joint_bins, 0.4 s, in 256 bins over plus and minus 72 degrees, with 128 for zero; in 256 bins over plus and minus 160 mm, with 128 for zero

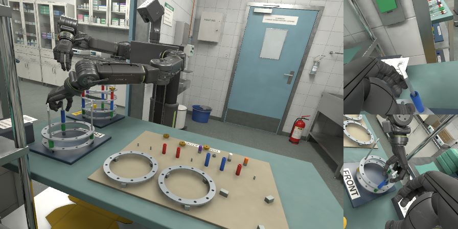R joints 95 24 -79 84 86 -67 11, 581 6 260, 0 0 -100, 64 77 0, 30, tips 13 18 105, 19 60 106, 6 61 105, -9 34 55, -18 33 50. L joints 81 30 -81 48 118 -59 -26, 673 152 132, -18 -32 -93, -77 63 -6, 23, tips 13 -22 105, 20 -57 105, 5 -57 105, -8 -34 55, -18 -33 50. Torso joints 736. Base. Camera 968 892 400, -76 -57 -33, -63 77 13

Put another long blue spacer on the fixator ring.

128 128 128 128 128 128 128 95 128 128 128 128 128 128 128 128 128 128 128 128 128 128 128 141 154 122 160 122 131 155 73 128 128 128 128 128 128 128 128 128 128 128 128 128 128 128 129 128 128 128
